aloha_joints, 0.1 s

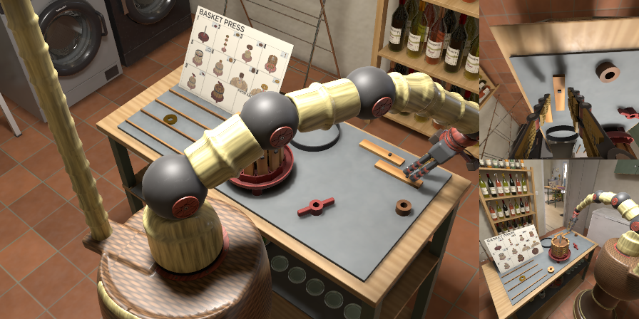R joints 36 68 16 45 28 66 -129, 692 -338 76, 10 46 -88, -98 21 1, 39. Torso joints 408. Base. Camera -533 -540 1315, 59 39 -71, 49 -87 -7
[0.634, 1.184, 0.285, 0.784, 0.490, 1.150, -2.253, 0.30, 0.408, 0.000, 0.000, 0.000]

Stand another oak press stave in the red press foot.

[0.634, 1.189, 0.286, 0.781, 0.491, 1.142, -2.252, 0.30, 0.408, 0.000, 0.000, 0.000]
